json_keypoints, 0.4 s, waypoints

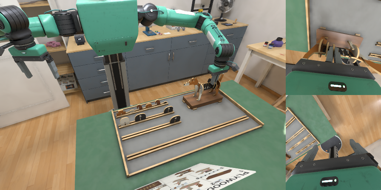R 427 -348 391, -1 0 -100, -39 -92 0, 110. L 477 538 163, -1 0 -100, 1 -100 0, 5. Base. Camera 1040 -106 687, -74 23 -64, 32 95 -3
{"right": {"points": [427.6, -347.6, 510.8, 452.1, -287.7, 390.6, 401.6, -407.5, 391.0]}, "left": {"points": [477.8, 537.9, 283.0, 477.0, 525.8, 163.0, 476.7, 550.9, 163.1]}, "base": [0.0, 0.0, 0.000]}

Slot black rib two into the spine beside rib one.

{"right": {"points": [427.7, -347.8, 510.7, 452.2, -287.8, 390.6, 401.7, -407.6, 390.8]}, "left": {"points": [478.2, 538.1, 273.4, 477.5, 528.6, 153.4, 477.3, 548.6, 153.5]}}
